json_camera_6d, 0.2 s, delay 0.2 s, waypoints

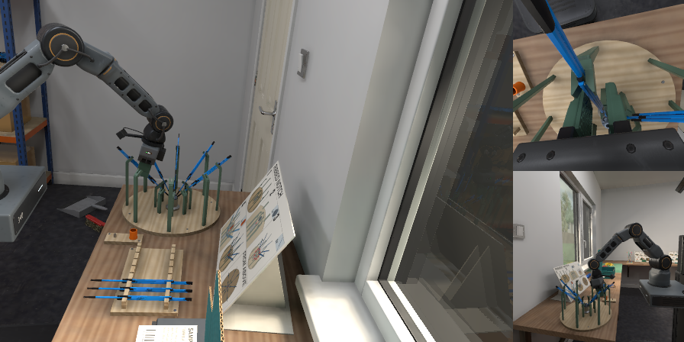R -371 -1 1267, -37 87 34, -12 -40 91, 20. Base. Camera 664, 13 -91 -38
{"arm": {"position": [-0.371, -0.001, 1.267], "rotation": [-0.921, -0.296, -0.253, -0.119, -0.404, 0.907], "gripper": 0.020}, "base": [0.000, 0.000, 0.000]}

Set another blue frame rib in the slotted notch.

{"arm": {"position": [-0.365, -0.015, 1.259], "rotation": [-0.921, -0.294, -0.254, -0.120, -0.406, 0.906], "gripper": 0.020}, "base": [0.000, 0.000, 0.000]}
